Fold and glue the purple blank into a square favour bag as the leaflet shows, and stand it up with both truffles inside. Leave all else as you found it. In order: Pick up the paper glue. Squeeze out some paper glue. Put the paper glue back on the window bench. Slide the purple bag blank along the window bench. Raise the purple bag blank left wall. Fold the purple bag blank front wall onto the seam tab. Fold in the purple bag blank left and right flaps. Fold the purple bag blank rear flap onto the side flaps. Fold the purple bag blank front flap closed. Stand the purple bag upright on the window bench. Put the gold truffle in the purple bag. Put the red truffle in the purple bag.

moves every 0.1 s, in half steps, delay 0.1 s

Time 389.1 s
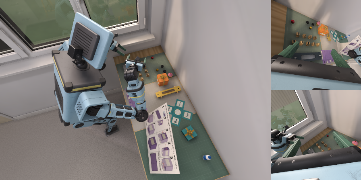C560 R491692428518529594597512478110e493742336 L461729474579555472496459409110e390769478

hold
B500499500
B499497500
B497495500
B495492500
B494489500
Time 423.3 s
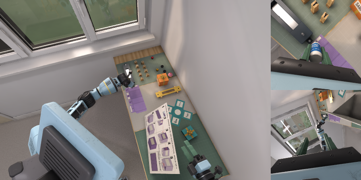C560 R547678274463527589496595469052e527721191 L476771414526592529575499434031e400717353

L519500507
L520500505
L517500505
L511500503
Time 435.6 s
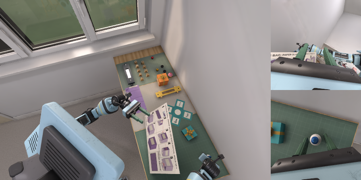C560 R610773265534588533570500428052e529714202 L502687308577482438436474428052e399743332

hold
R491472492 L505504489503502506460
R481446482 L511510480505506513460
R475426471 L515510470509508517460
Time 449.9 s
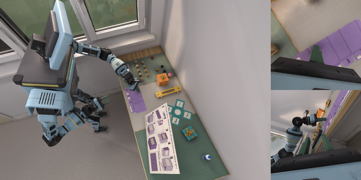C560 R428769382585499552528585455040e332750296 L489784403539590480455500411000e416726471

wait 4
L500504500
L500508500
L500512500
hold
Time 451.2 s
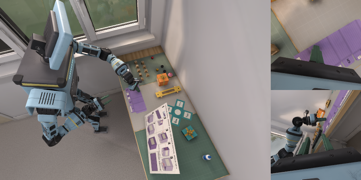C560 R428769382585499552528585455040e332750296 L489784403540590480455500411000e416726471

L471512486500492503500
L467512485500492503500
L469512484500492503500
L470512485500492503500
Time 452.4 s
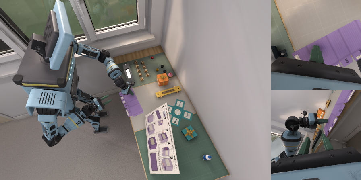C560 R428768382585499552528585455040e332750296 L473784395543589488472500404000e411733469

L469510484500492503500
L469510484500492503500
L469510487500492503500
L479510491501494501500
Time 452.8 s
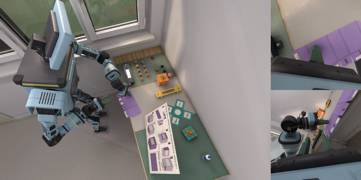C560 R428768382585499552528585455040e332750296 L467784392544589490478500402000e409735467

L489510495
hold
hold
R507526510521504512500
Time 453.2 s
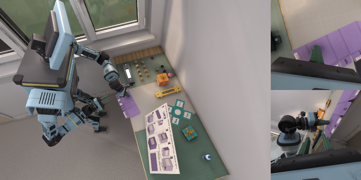C560 R428768382585499552528585455040e332750296 L465784391544589492480501402000e409736466

R512550520543508525500
R516560524550508529500 L496510499
R517558525549508527500
R533550529540508522500
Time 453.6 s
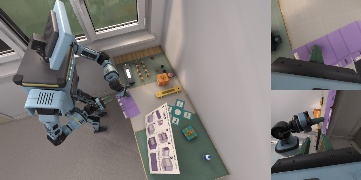C560 R431779385588499547511598482040e343755300 L465784391544589492480501402000e409736466

R547538534530504518500
R556522534517502511500
R557510530
R550504523e523510536
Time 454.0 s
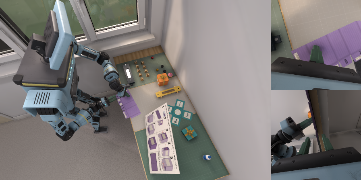C560 R442785392590498544501600501040e353759309 L465784391544589492480501402000e409736466

R537502519e516506527
R520500511
hold
hold
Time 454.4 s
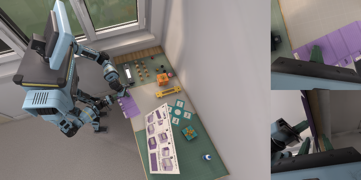C560 R448785396590499544501600501040e355760313 L465784391544589491480500402000e409736466

hold
hold
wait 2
R513500501500500500460
R524500504
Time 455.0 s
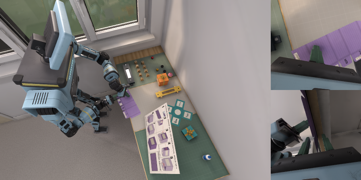C560 R449786396590499544501600501035e356760313 L465784391544589491480500402000e409736466

R520498502
hold
R500500500
hold
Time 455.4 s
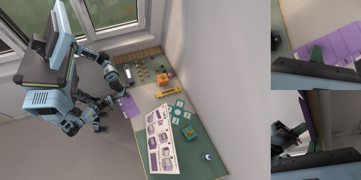C560 R452786396590500544500600501001e357760314 L465784391544589491480500402000e409736466

hold
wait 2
R501494501
hold
L497512500
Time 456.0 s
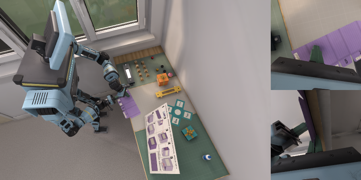C560 R452785396590500544500600501001e357760314 L465784391544589491480500402000e409736466

hold
hold
L501470501497500503518e521474512
L506428503496498504500e536456518
R500502500499500499500 L516404504492498503500e533456518
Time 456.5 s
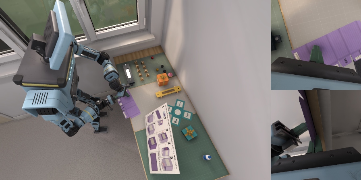C560 R452784396590499544500600501001e357760314 L465779391543590491480499402000e413731468

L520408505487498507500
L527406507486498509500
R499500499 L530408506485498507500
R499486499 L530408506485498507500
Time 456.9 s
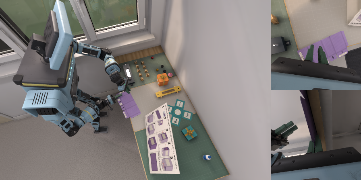C560 R452785396590499544501600500001e357760314 L470759393539591483482489402018e418723471

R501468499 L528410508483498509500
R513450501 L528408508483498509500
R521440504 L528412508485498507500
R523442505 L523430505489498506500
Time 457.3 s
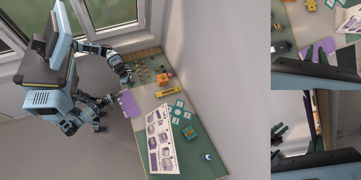C560 R453776396590499544501600500001e352760317 L476738394533590472485476404018e423715472

R520454502500498500500 L516452504493500504500
R518458501501496501500 L513460504493500504500
R517458502503496500500e485500530 L513460504492498503500
R514448503504492498500e529502475 L516456507492498503500
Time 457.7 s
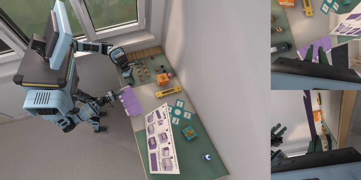C560 R458766397589499546500600502001e347760325 L480727395530589467486470406018e425710472

R510438498507484498500e573502418 L517448511489498506500
R506432494508478500500e590492398 L520442514486498506500
R501426493508472500500 L523442522483498509500
R496408493511464500500 L528428535479498510500
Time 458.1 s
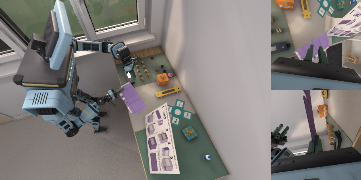C560 R459752397582496557500600507001e365758305 L484715398527587459489461409018e427705472

R491402489516460501500 L529426547475496512500
R490398487516458501500 L531426552472496515500
R491398489514458500500 L529428553472496515500
R493396487516458498500 L529426553472496512500
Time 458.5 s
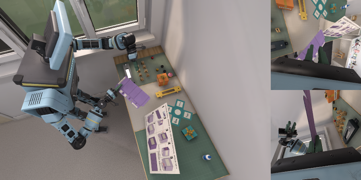C560 R458730394562489577497599516001e388744283 L491699408520580444496443418018e428698476

R495398487517458500500 L529428553472496512500
R498396490516458501500 L531426555472496515500
R500396492514458500500 L532426553472496515500
R503396491516458498500 L532426553471496513500
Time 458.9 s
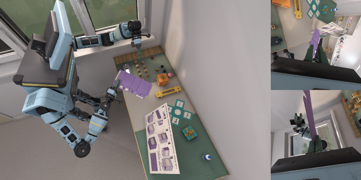C560 R457707392536479591490596526001e403728274 L498683420514568428506427432018e430688477

R505398491516458498500 L531428546469496515500
R503398491514458500500 L530430529466494518500
R504400490514460500500 L525444499464494518500
R504410490513464498500 L516470466465494516500
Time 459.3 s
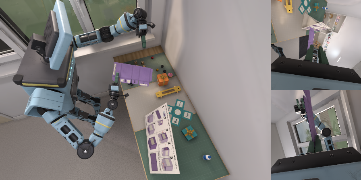C560 R458683390506468594482593533001e415716275 L504667428509550414518414452018e431674473

R501436493508474500500 L509492459476496513500
R501470496504488501500 L504498479489498506500
hold
L499500501
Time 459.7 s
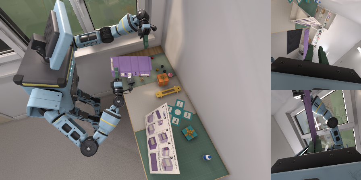C560 R458672388492462592476591535001e419713277 L506664422507537407525410466018e432677471

R499500501
hold
hold
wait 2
L490526493500498503500
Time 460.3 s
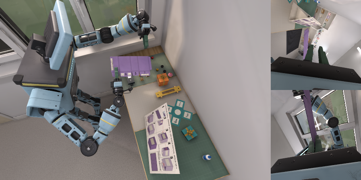C560 R458672388492462592476591535001e419713277 L506664422508537408525409466018e432677471

L478550485500496508500e493582513
L476562482500494511500e489590509
L478554476499496510500e487570505
L488542463
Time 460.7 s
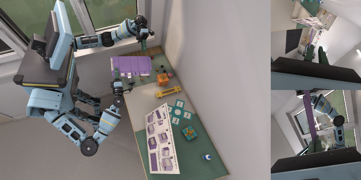C560 R458672388492462592476591535001e419713277 L502674419509538408531411467018e430693473

L498536453500500503500
L502522455
L505516463501500499500
L507500479501504487500
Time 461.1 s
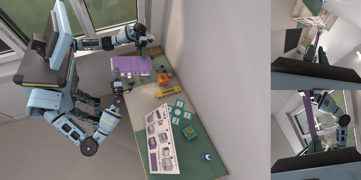C560 R458672388492462592476591535001e419713277 L501681409508538408533412467018e430698470

L508486491501510476500
R500500500 L508478494502512472500
L508476491502512472500
L507474490504512470500
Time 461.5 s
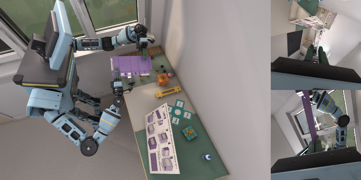C560 R458672388492462592476591535001e419713277 L503678407508537408515408464018e431693468

L504474490504512470500
L501474490504512470500
L500474489504512470500
L500474489502512472500
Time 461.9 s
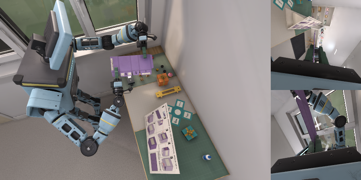C560 R458672388492462592476591535001e419713277 L503672405508538408490408462018e432688466

L501476490501510473500
L500484494502506483500
hold
L500500500500500500500
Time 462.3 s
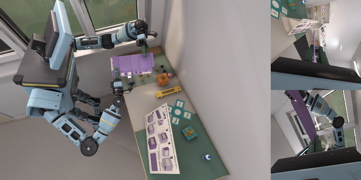C560 R458672388492462592476591535001e419713277 L503668403509538408474412461018e433686465

hold
L500500500500500500482
hold
hold
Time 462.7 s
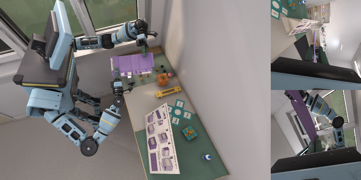C560 R458672388492462592476591535001e419713277 L503668403508538408474412461004e433686465

hold
hold
L501502501500500500500
L500498500500502497500
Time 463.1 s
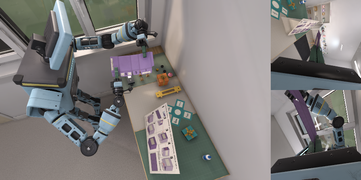C560 R458672388492462592476591535001e419713277 L503668403508538408474412462000e433686465

R503504503499498504500 L498486493501508479500
R504506504499496507500 L495470487505516457500
R504504504499496510500 L491464483506520450500
R503502503499496510500 L487466482505522449500
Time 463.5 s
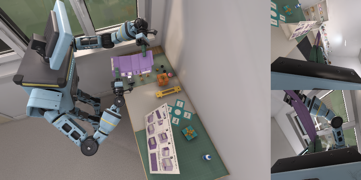C560 R459672389492462592471589534001e419713278 L502663401508538408449422464000e433683464

R504502501499496510500 L484470485506522448500
R503502500499494507500 L481470485506520448500e503498491
R503502500499494510500 L480472486505520449500
R504500501499494513500 L479478488505522449500
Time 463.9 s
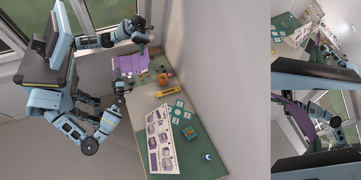C560 R459673389492462592463587532001e420712278 L498657398508538408418451472000e433682462

R506500503496490518500 L480486492505520449500
R506504503496488524500 L483494495505520449500
R506504503496488527500 L483500495505522452500
R509502503498488528500 L482500496506522450500
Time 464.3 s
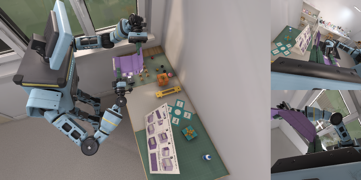C560 R461673389492463592447580528001e421710278 L494655396508538408402487486000e433684464

R508504500498488528500 L479504496505520449500
R507506501496486527500 L480506498505522449500
R509502503496486527500 L480506498505522449500
R509502503496488527500 L479508499505522449500e496524502
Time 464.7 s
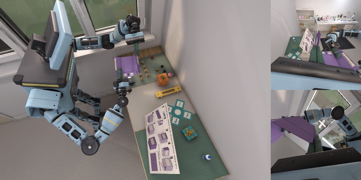C560 R463674389492462592429567521001e422708278 L489655396509538408403526501000e432688466

R507504501496488527500 L480512500503522450500
R507504501498488526500 L483510500505520455500
R504502501499492516500 L489506500502512472500
L496502499501506490500
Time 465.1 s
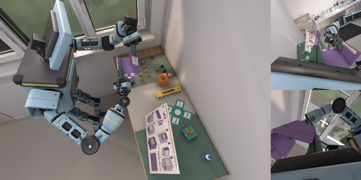C560 R465675390492462592417554515001e423707278 L486658396509538408417554514000e431692467

hold
hold
L500500500499500501500
hold
R499500501500498500500
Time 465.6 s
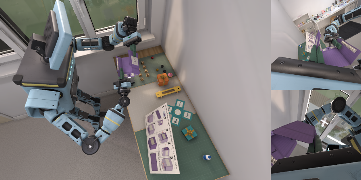C560 R465675389492462592417554515001e423707278 L486658396509538408418555515000e431692467

R497502500
hold
hold
hold
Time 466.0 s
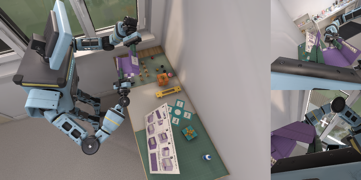C560 R464675390492462592417553514001e423707278 L486658396509538408417555515000e431692467

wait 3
R504502501499492513500 L494510503501510479500
R509504503496488527500 L490518504505518457500
R509504503496486533500 L489524506505522449500
R510504501496486533500 L490524507505522449500
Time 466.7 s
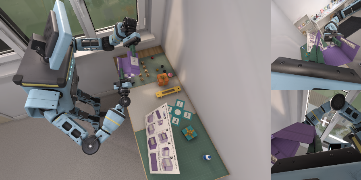C560 R466676390492462592410542509001e424705278 L485660397509538408432570522000e430696468

R510504501496486530500 L493524507506522450500
R510504501496486530500 L493524507506522450500e494524503
R507504501495486531500 L495528509505522449500e493526502
R510504501495486531500 L497528509505524449500e493522504
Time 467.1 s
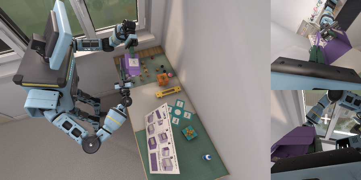C560 R468677390491462592402520499001e425703279 L483666399509537408467589533000e429702470

R510502501496486530500 L500522508507522449500e494514506
R507506501498488528500 L503526508507522449500
R507504501495488526500 L504522507506524450500
R507504501496488524500 L504520507506522453500
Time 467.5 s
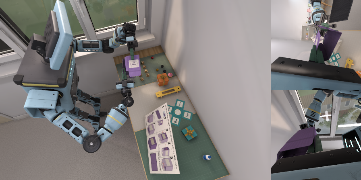C560 R470677390492462592401497490001e427701279 L483671400509537408509592538000e427705471

R504502501496492516500 L503514506504514470500
hold
hold
hold
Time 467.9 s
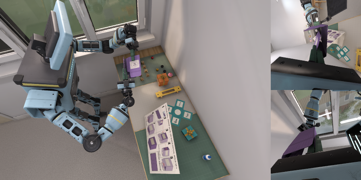C560 R471677390492462592402487486001e427700280 L484673401509537407529588538000e427706472

hold
hold
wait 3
L493500499500496514500
L487502499498488528500
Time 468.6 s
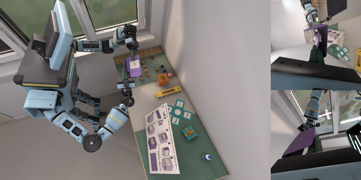C560 R471677390492462592402487486001e427700280 L484673401509537407527589538000e427706472

L489506500496486535500
L494508503495486540500
L496508502497486541500
L493508502497486541500e497506497
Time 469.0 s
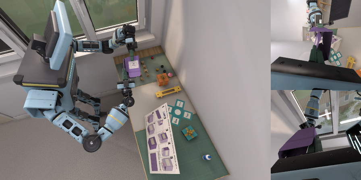C560 R470677390491462592402488486001e427700280 L482674402510536407498593536000e426708473

L492508500495486543500
L492508500495486543500
L490510502497486541500
L489510503497486541500
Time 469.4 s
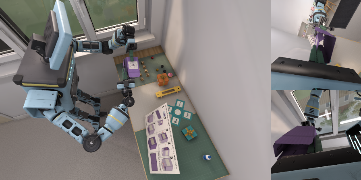C560 R470678390491463592402488486001e427700280 L481676402510537407465588531000e424710473

L487510502497486541500
L487510502497486541500
L489510500497486538500
L492506500498490531500
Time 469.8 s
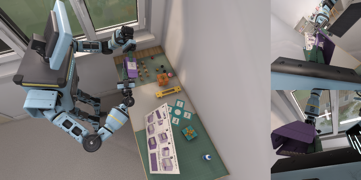C560 R470678390491463592402488485001e427700280 L479678403510537407436574523000e423712475

L500498497502502504500
L511490497504512476500e510488487
L515484493503516462500
L515480493505518457500
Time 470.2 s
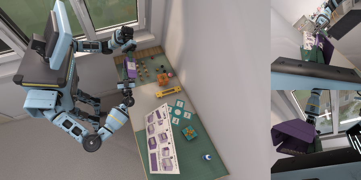C560 R471677390491463592402488486001e427700280 L480677402509537407439576524000e424711473

L513480493506518459500
L510482493505518460500
L507482493505516460500
L503482491505516460500
